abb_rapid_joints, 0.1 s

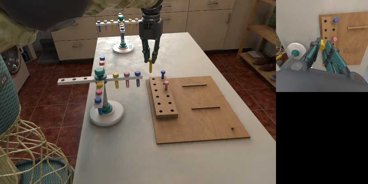R joints 117 15 67 92 -64 -75 1, 737 104 197, 1 0 -100, 93 -38 1, 17. Torso joints 589. Base. Camera 624 -602 573, 6 78 -62, 99 -10 -2
MoveAbsJ [117.1,14.6,67.0,92.0,-64.0,-74.8,0.8], vmax, fine, tool0;
g_MoveTo 16.9;
Set_torso [588.6];
Set_base [0.0,0.0,0.0];

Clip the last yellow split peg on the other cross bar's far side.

MoveAbsJ [120.3,16.2,66.5,95.8,-61.7,-74.7,11.3], vmax, fine, tool0;
g_MoveTo 0.1;
Set_torso [589.4];
Set_base [-0.1,0.0,0.0];
